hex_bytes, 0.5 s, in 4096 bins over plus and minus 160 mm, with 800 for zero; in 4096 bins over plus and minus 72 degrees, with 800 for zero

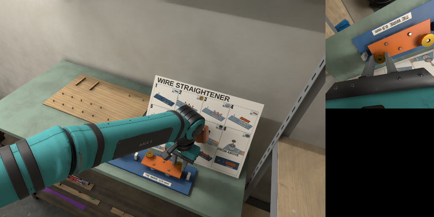R 107 703 478, 0 100 0, -84 0 54, 29. Camera 763, 4 67 74, 100 -7 0

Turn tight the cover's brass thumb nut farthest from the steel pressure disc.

8027FF80C8017FFC5FD28
